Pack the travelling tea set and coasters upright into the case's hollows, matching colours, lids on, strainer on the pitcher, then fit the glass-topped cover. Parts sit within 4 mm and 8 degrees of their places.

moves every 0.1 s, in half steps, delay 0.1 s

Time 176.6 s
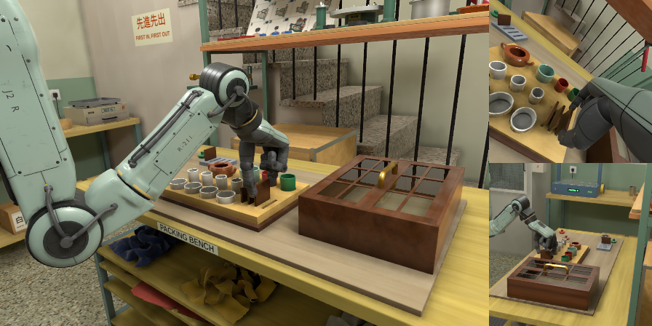C517 R506569422500600501563499578032t520521648i520590650m508554576r487551567e428560361

R500510500
R500520500
R500516500
hold
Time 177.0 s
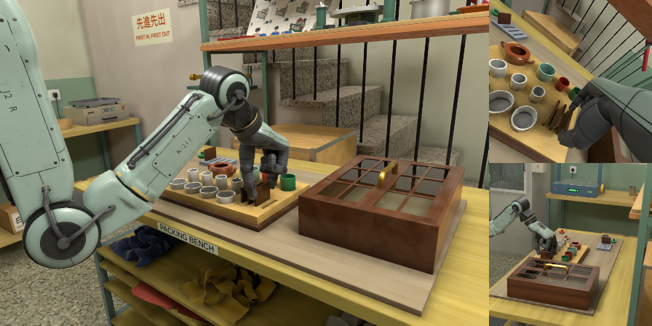C517 R506572422500600501563499578032t520521648i520590650m508554576r487551567e426560361

hold
hold
Rt501504500i500496500
R500498500t500501500i500499500
Rt500499500i500501500
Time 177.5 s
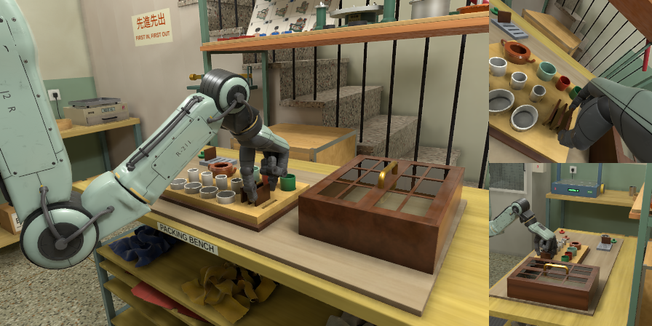C517 R506572422500600501563499578033t520520649i520591650m508554576r487551567e426560361

hold
Rt500499500i500501500
Rt500499500i500501500
R500498500t500495500i500505500m500500501r500500501
R500494500t500492500i500508500m500499506r500498506
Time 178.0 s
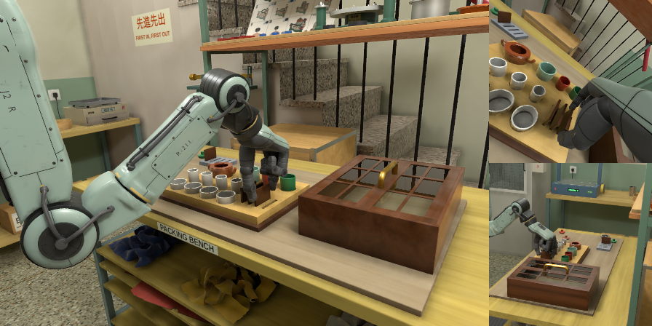C517 R506571422500600501563499578037t520518649i520593650m508554576r487551567e426560361

R500480500i500508500m500500507
R499466503m500500507r500499506
R492462515m500500507r500499507
R486462534m500499506
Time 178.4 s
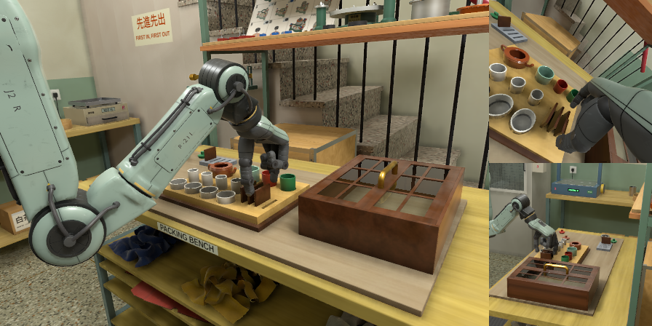C517 R505565424500600501563499578047t520511649i520601650m508553585r487549575e430559363

R478470558m500499505
R469480581r500500502
R464490592m500500501
R462496593
